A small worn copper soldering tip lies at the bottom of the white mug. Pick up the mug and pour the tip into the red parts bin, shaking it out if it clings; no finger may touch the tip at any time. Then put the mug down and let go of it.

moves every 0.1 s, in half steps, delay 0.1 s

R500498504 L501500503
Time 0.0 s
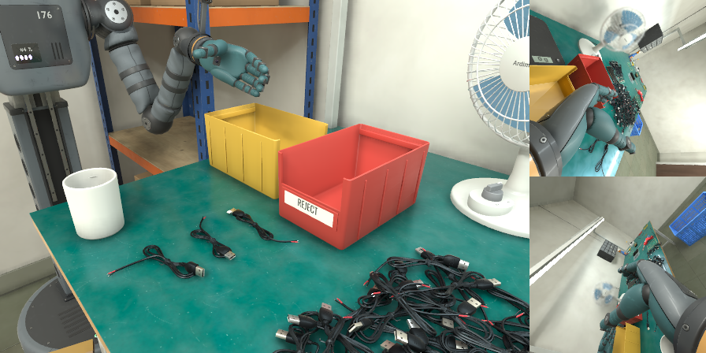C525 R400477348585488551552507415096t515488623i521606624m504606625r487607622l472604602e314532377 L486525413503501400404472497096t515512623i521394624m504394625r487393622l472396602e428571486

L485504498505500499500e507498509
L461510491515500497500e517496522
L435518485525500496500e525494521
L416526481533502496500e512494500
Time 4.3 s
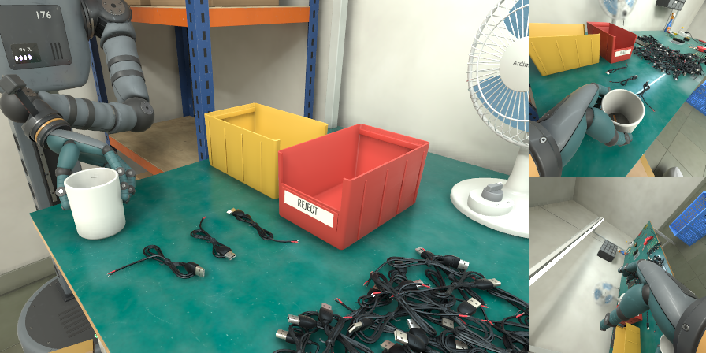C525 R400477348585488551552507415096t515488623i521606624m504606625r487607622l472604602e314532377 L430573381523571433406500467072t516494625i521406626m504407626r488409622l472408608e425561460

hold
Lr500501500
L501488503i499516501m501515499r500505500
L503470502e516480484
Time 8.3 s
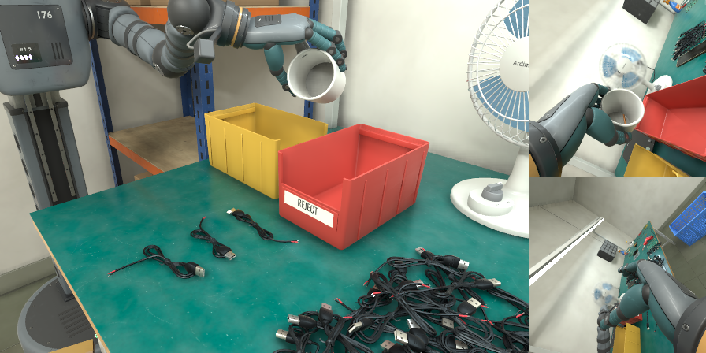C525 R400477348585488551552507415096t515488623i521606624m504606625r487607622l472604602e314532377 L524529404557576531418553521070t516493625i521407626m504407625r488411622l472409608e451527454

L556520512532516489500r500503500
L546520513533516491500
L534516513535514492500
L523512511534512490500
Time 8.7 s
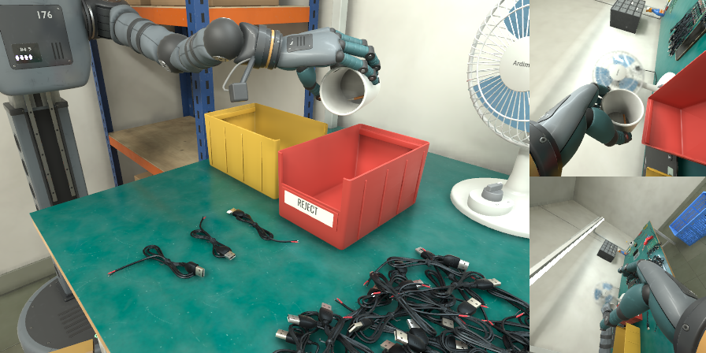C525 R400477348585488551552507415096t515488623i521606624m504606625r487607622l472604602e314532377 L537534406566562541426551543070t516493625i521407626m504407625r488412622l472409608e453525455

L514510508534512490500
L506510506533510491500
L499506502534510490500r500501500
L492504498534510490500
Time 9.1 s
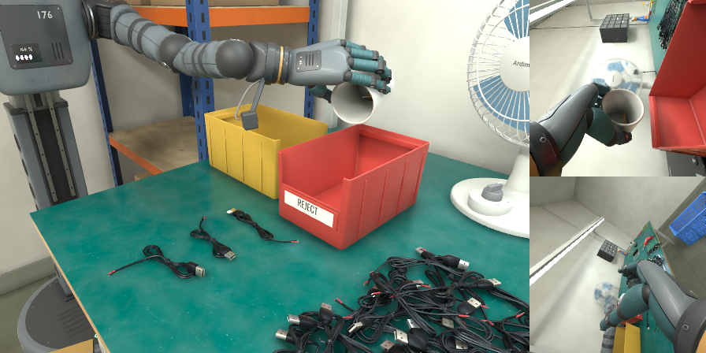C525 R400477348585488551552507415096t515488623i521606624m504606625r487607622l472604602e314532377 L542536407574545550433542562070t516493625i521407626m504407625r488412622l472409608e453526456

L489502496534510490500
L486498489534510490500
L482494487533510491500
L481494484530508492500
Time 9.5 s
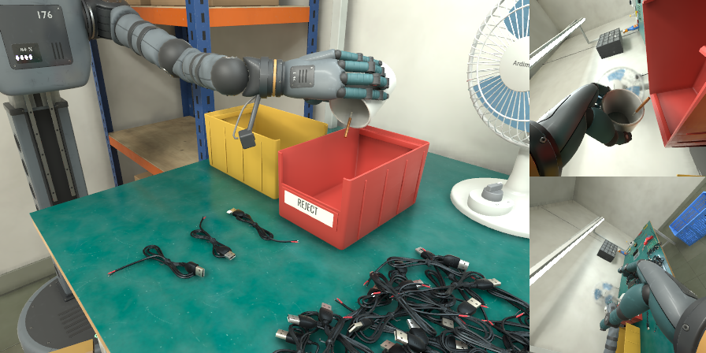C525 R400477348585488551552507415096t515488623i521606624m504606625r487607622l472604602e314532377 L540537404581525553442528576070t516493625i521407626m504407625r488411622l472409608e452528456

L482494487526508492500
L484492488520506493500
L490496497512504495500
hold
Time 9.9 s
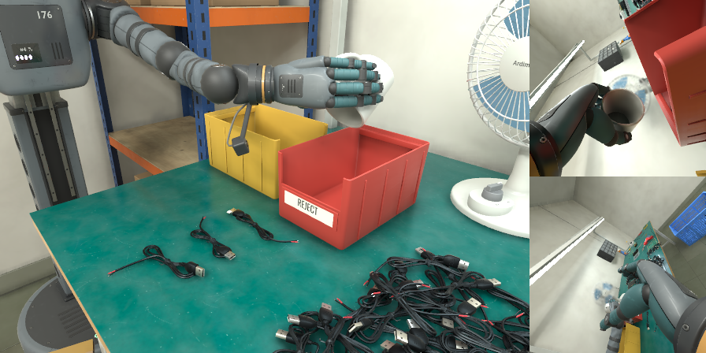C525 R400477348585488551552507415096t515488623i521606624m504606625r487607622l472604602e314532377 L537535400585509552447515584070t516493625i521407626m504407625r488411622l472409608e451529455

hold
hold
hold
hold
L496496507
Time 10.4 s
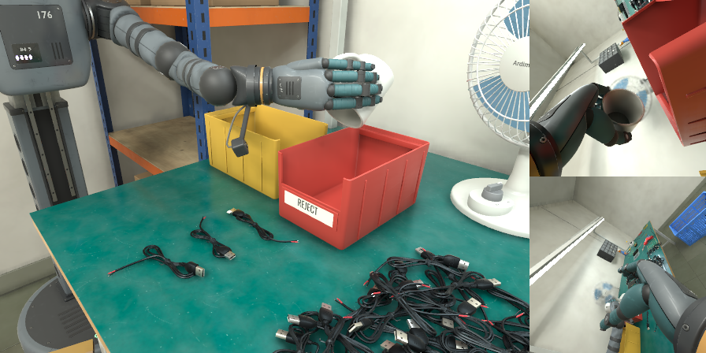C525 R400477348585488551552507415096t515488623i521606624m504606625r487607622l472604602e314532377 L537535400586508551448514585070t516493625i521407626m504407625r488411622l472409608e451529455

L495496509
hold
hold
hold
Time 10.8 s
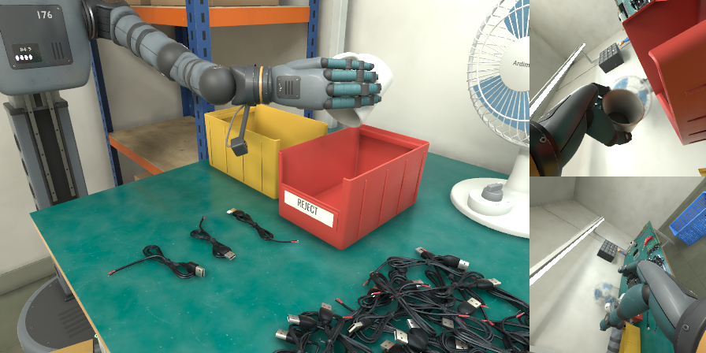C525 R400477348585488551552507415096t515488623i521606624m504606625r487607622l472604602e314532377 L537535400586508551448514585070t516493625i521407626m504407625r488411622l472409608e451530456

L485494503488496505500
L475492499477494507500
L467492497472492509500
L466494499468490511500
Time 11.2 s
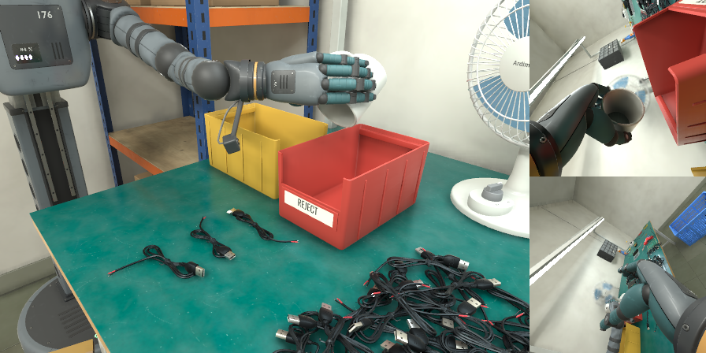C525 R400477348585488551552507415096t515488623i521606624m504606625r487607622l472604602e314532377 L533534399584517552445521581070t516493625i521407626m504407625r488411622l472409608e451530455

L467494497467492513500
L468494495467492513500
L469492493466492510500
L470490492466492510500
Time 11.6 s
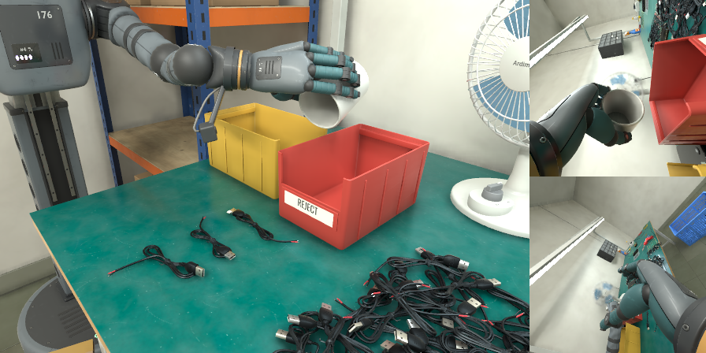C525 R400477348585488551552507415096t515488623i521606624m504606625r487607622l472604602e314532377 L526534397577538551437535570070t516493625i521407626m504407625r488411622l472409608e449530453

L472492493467492513500
L474490494467494513500
L475490492466494510500
L475492492466494510500
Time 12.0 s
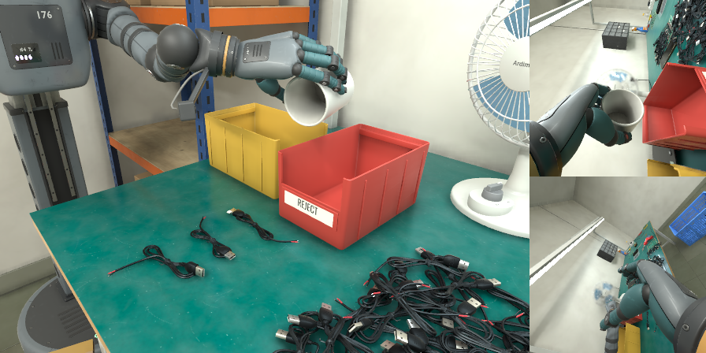C525 R400477348585488551552507415096t515488623i521606624m504606625r487607622l472604602e314532377 L520534394570557542430545556070t516493625i521407626m504407625r488411622l472409608e447529451

L470490492466494510500
L466492491468494511500
L460494488467494513500
L459496487467494513500
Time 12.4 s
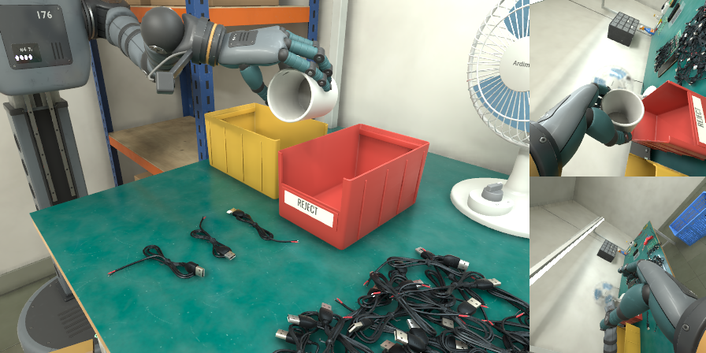C525 R400477348585488551552507415096t515488623i521606624m504606625r487607622l472604602e314532377 L513533391563573528423551539070t516493625i521407626m504407625r488411622l472409608e445530450

L458494485466494510500e493496491
L460494481466494510500e497492494
L459494483466494510500e495494492
L455496483467494513500e495496497
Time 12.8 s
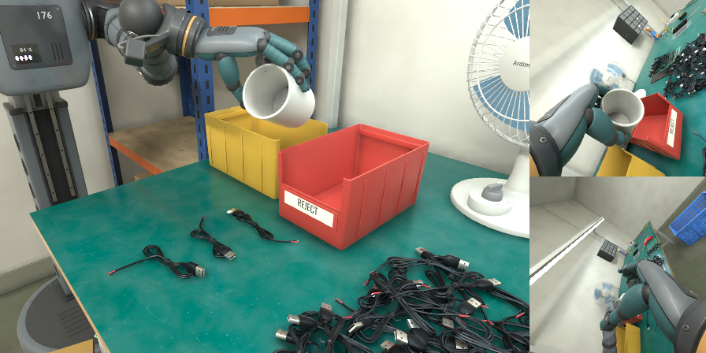C525 R400477348585488551552507415096t515488623i521606624m504606625r487607622l472604602e314532377 L503533385555583510417552522070t515493625i521407626m504407625r488411622l472409608e443531448

L451500485467496513500i500516501m501514499r500503500e493504496
L446504489465496512500e496512502
L440510492467494513500e492518505
L435514496469494514500e491520504
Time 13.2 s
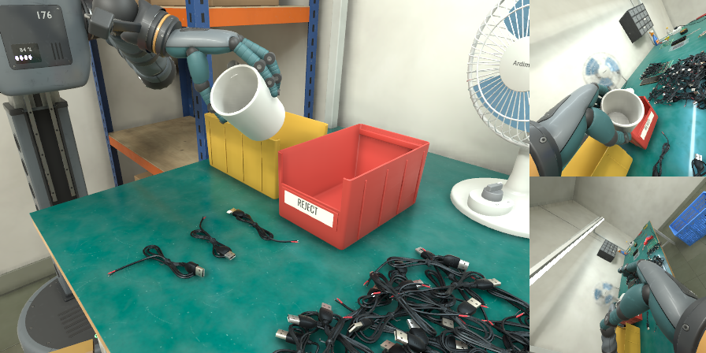C525 R400477348585488551552507415096t515488623i521606624m504606625r487607622l472604602e314532377 L491534381547588489412548506070t515493625i521407626m504407625r487412622l472409608e443533449

L428518497469494514500e488524505
L425520502469492514500e486526504
L419526503468492516500e487528506
L416530504468492516500e492524509
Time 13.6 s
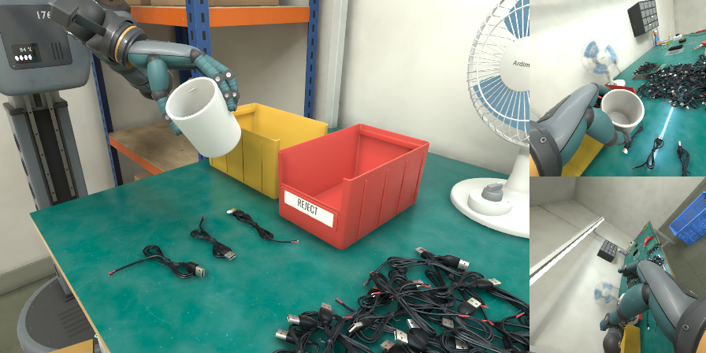C525 R400477348585488551553507415096t515488623i521606624m504606625r487607622l472604602e314532377 L475538379538587469408537490070t514493625i521407626m504407625r487412622l472409608e440539450

L413536507468492516500e488526509
L411540510469492517500t502466494i499515501r501502500e483528509
L409546509471492518500e484524507
L411550510472492516500e470534508
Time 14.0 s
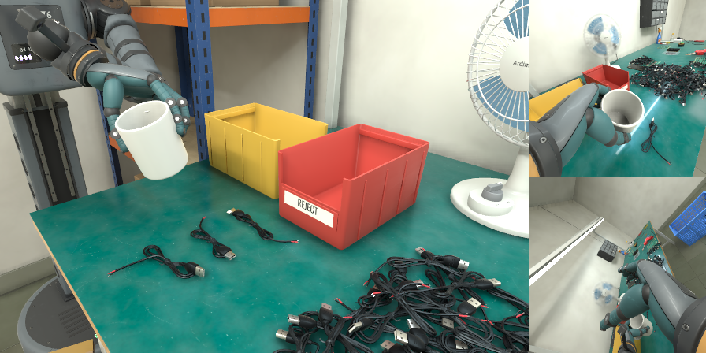C525 R400477348585488551552507415096t515488623i521606624m504606625r487607622l472604602e314532377 L455547380530581450405522477071t514493625i521407626m504407625r488411622l472409608e438545453

L415558510475492515500e456546511
L420562509477492515500t503466494m500514499r500503500e460542513
L437562509481494512500e479528513
L454558508486496508500e494514510
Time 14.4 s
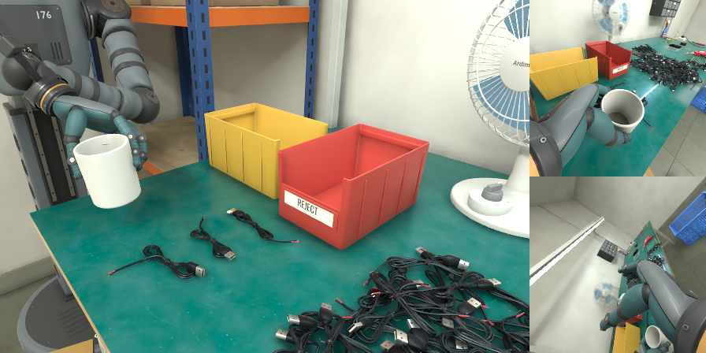C525 R400477348585488551552507415096t515488623i521606624m504606625r487607622l472604602e314532377 L436560381525574437405506469071t514493625i521407626m504407625r488411622l472409608e430554455

L473550507492498505500e502506508
L485538505495498504500e507500504
L494526503t504466494r500502500e508496502
L498516503e507496500
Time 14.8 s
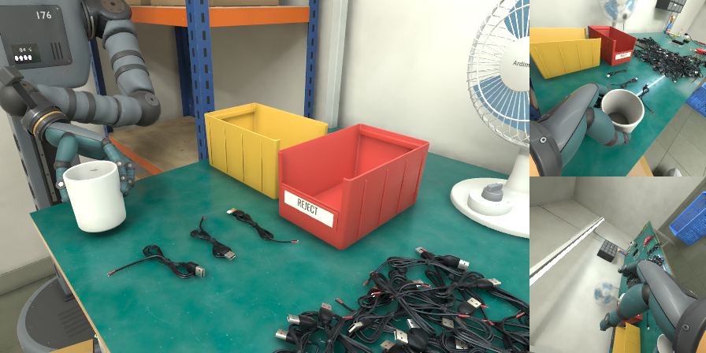C525 R400477348585488551552507415096t515488623i521606624m504606625r487607622l472604602e314532377 L430571381524570433406500466071t514493625i521407626m504407625r487412622l472409608e430556458

L500508504
hold
hold
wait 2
L502496501
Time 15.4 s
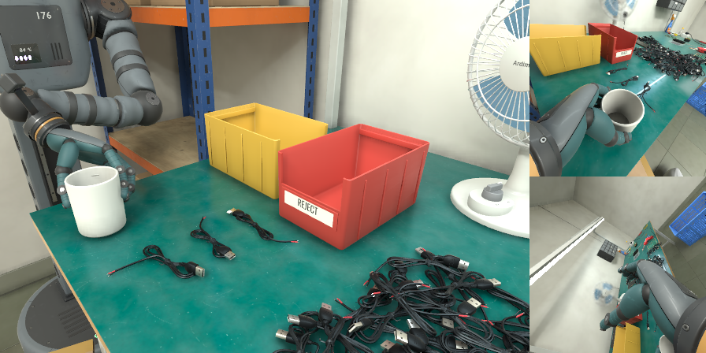C525 R400477348585488551552507415096t515488623i521606624m504606625r487607622l472604602e314532377 L430573381524571433406500467071t516493625i521407626m504408625r487412621l472409608e431556458

L503496499
hold
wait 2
L501500503
L501504503t502474497i499512501m500510500r500501500e506492497
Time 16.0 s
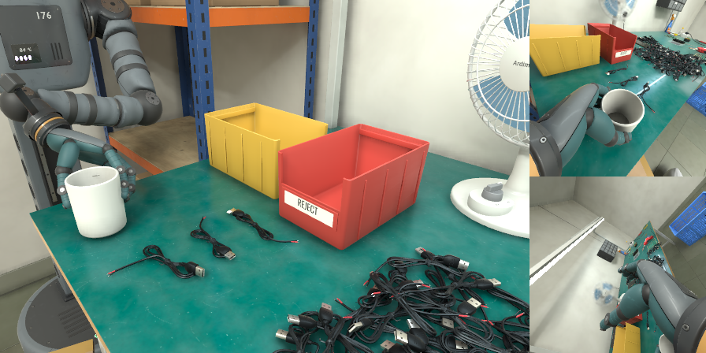C525 R400477348585488551552507415096t515488623i521606624m504606625r487607622l472604602e314532377 L431572381524571433406500467071t516493625i521407626m504408625r487412621l472409608e431556458

Lt500491500i500504501m500504500
Lt500501500i500499500m500499500r500499500
Lt500501500i500499500r500498500l500498500
Lt500501500i500498500m500498500r500497500l500498499
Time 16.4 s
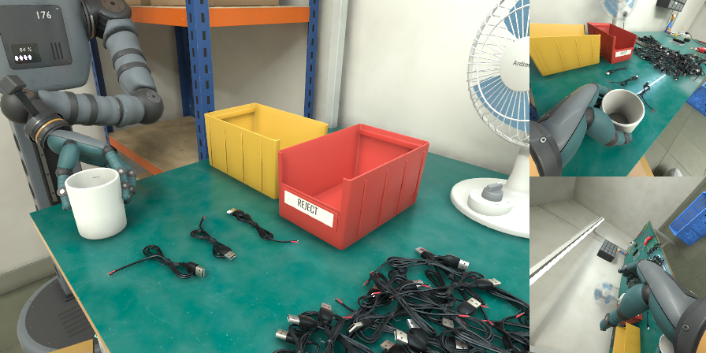C525 R400477348585488551552507415096t515488623i521606624m504606625r487607622l472604602e314532377 L431573381524571433406500467073t516495625i521406626m504407625r487412621l472409608e432555457

Lt500501500i500498500m500497500r500497500l500497499
Lt500506500i500496500m500494500r500494500l500493497
Lt500514499i500494499m500490500r500489500l500493497
Lt500511499i500493499r500490500l500492496
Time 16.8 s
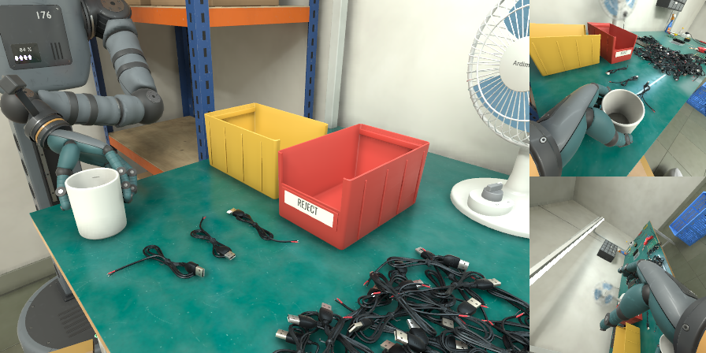C525 R400477348585488551552507415096t515488623i521606624m504606625r487607622l472604602e314532377 L431573381524571433406500467080t516498625i521402626m504403625r487407622l472406607e432555457

Lt499506499i501492497m500497500
L498498503t499502500i501496499r500497500l499495497
L496490511t500504499i500499500m500498500r500495500l499495497
L491478523500502500500e495510509
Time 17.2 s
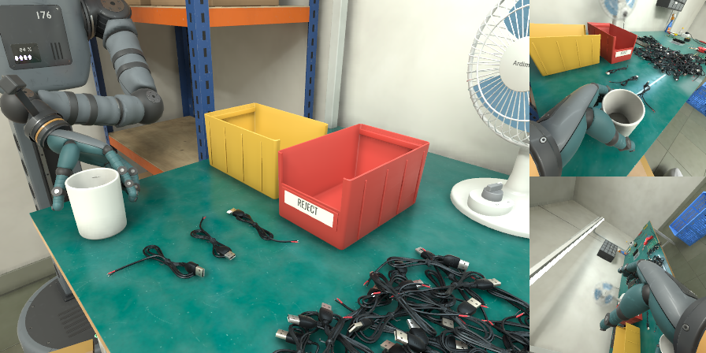C525 R400477348585488551552507415096t515488623i521606624m504606625r487607622l472604602e314532377 L431573381524571433406500467096t515509624i521393624m504396625r487397622l473400605e432555457

L489460538497508501500e466544531
L489446549497512501500e446560545
L494438557497516498500e456548544
L498438559495518497500e473534538
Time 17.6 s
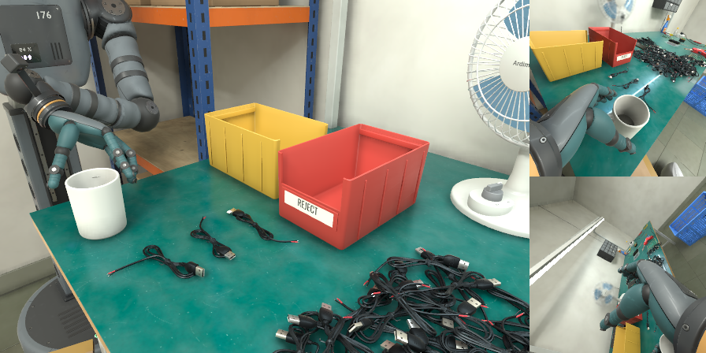C525 R400477348585488551553507415096t515488623i521606624m504606625r487607622l472604602e314532377 L428565388520570432404499472096t515512623i521394624m504394625r487393622l473399604e426563463

L500450547497514498500e476522525
L501466531e471514511
L498482515498502499500e478508501
hold
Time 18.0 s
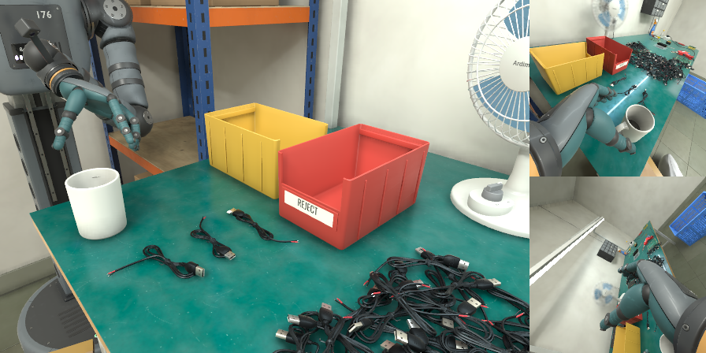C525 R400477348585488551553507415096t515488623i521606624m504606625r487607622l472604602e314532377 L428554398513569428402500482096t515512623i521394624m504394625r487393622l473399604e419568469

hold
hold
hold
hold
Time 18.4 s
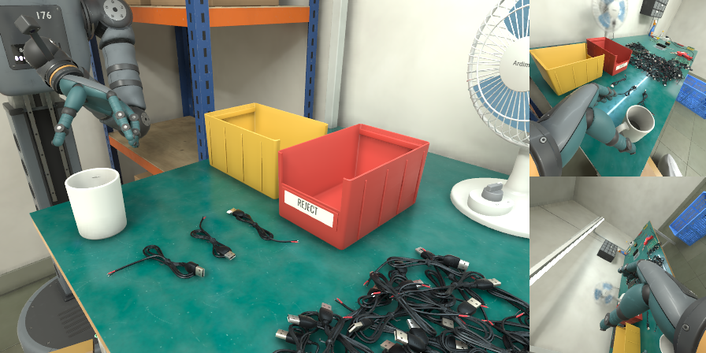C525 R400477348585488551552507415096t515488623i521606624m504606625r487607622l472604602e314532377 L427553398513568428402500482096t515512623i521394624m504394625r487393622l473399604e418569469

hold
hold
hold
hold
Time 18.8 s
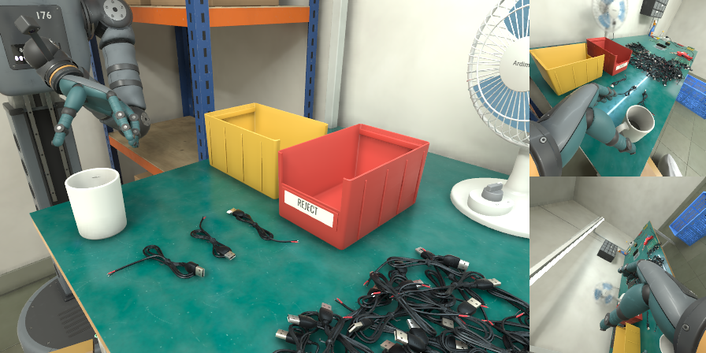C525 R400477348585488551552507415096t515488623i521606624m504606625r487607622l472604602e314532377 L427553398513568428402500482096t515512623i521394624m504394625r487393622l472399604e418569469

hold
hold
hold
hold
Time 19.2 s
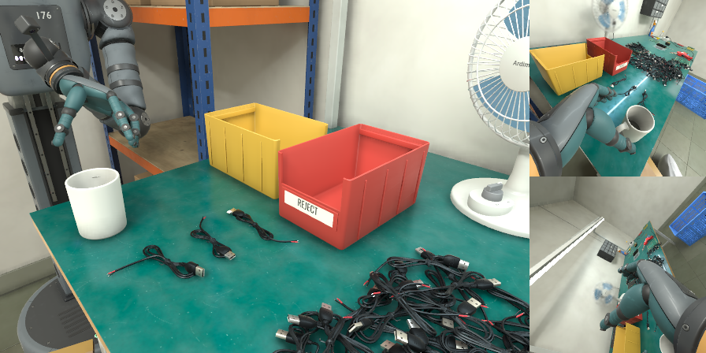C525 R400477348585488551552507415096t515488623i521606624m504606625r487607622l472604602e314532377 L427553398513568428402500482096t515512623i521394624m504394625r487393622l472399604e418569469

done
